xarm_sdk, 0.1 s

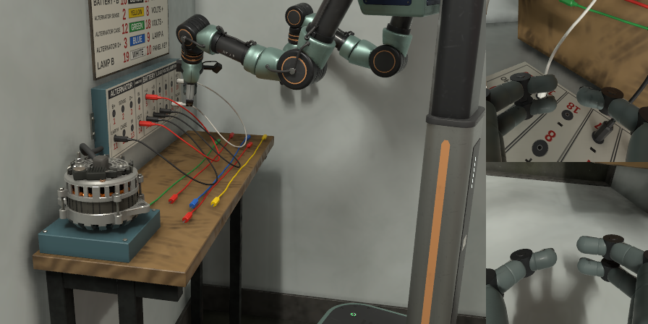R 456 -273 159, 11 -15 -98, 90 43 4, 18, tips 0 -18 130, 12 17 131, -12 17 130. L 604 122 166, 34 -40 -85, -45 73 -52, 17, tips 0 18 129, 12 -17 130, -12 -17 130. Base. Camera -351 1522 501, 46 -83 -30, -87 -49 1
right.set_servo_cartesian([455.5, -272.5, 158.8, 177.7, 10.5, 115.1])
right.set_gripper_position(121)
right.move_thumb(0.0, -18.1, 129.8)
right.move_index(11.5, 16.9, 130.8)
right.move_middle(-11.5, 17.1, 130.5)
left.set_servo_cartesian([604.1, 121.5, 166.0, -148.6, 4.0, -145.8])
left.set_gripper_position(117)
left.move_thumb(0.0, 17.6, 128.8)
left.move_index(11.5, -16.7, 130.1)
left.move_middle(-11.5, -16.9, 130.2)
base.move(0.0, 0.0, 0.0)

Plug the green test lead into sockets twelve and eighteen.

right.set_servo_cartesian([456.0, -272.6, 158.6, 177.8, 10.6, 115.1])
right.set_gripper_position(119)
right.move_thumb(0.0, -18.0, 129.4)
right.move_index(11.5, 17.0, 130.9)
right.move_middle(-11.5, 16.5, 130.3)
left.set_servo_cartesian([584.1, 147.1, 179.6, -152.5, 2.2, -137.0])
left.set_gripper_position(116)
left.move_thumb(0.0, 17.6, 128.9)
left.move_index(11.5, -16.6, 129.7)
left.move_middle(-11.5, -16.3, 130.5)
